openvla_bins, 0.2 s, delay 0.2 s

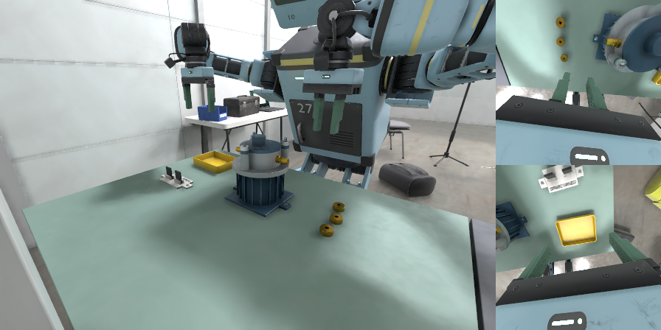R -162 -197 760, 1 93 36, -76 -23 61, 110. L 177 -87 514, 0 93 36, -68 -27 69, 32. Base. Camera 311, -1 -93 -36

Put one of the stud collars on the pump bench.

128 128 128 128 128 128 255 105 125 137 128 121 124 73 128 128 128
